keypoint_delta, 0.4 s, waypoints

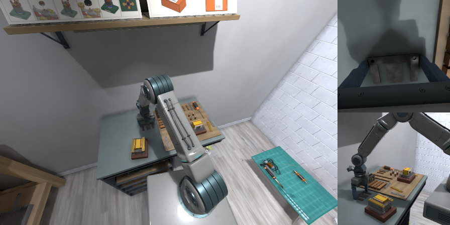R -173 736 555, 0 100 0, 95 0 31, 101. Base. Camera 748, 0 73 68, 100 0 0

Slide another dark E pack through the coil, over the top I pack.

R505500486499500499499500499
